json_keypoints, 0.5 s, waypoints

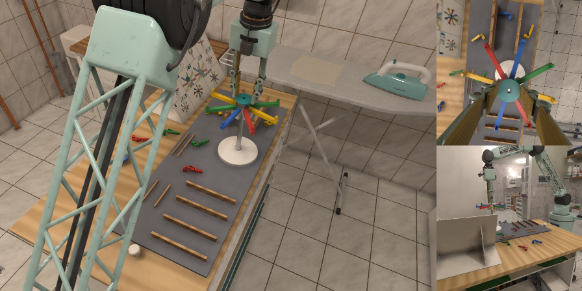R 897 -153 1135, 1 2 -100, -20 -98 -2, 54. Base. Camera 70 -247 1726, 68 15 -72, 24 -97 3
{"arm": {"points": [895.8, -155.2, 1255.2, 903.9, -116.5, 1136.0, 889.4, -188.9, 1134.4]}, "base": [0.0, 0.0, 0.000]}

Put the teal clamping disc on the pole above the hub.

{"arm": {"points": [896.7, -156.3, 1243.5, 903.5, -121.0, 1124.5, 890.8, -184.3, 1122.5]}, "base": [0.1, -0.1, 0.000]}
